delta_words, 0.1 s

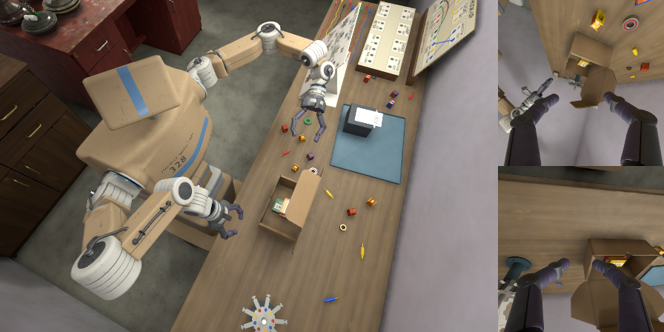R -62 830 185, 42 91 -5, 36 -11 92, 35, tips 0 -26 146, 0 25 147. L 189 772 497, -26 48 -84, 95 29 -13, 70, tips 0 44 146, 0 -43 147. Base. Camera 1785, -2 90 44, 100 3 0

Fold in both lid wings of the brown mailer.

R right 0 tipaway 0 close 1t500501500i500500500 L right 6 up 9 near 6 tipaway 2 cw 5 tipright 9 open 1t500500500i500500500 B500500500
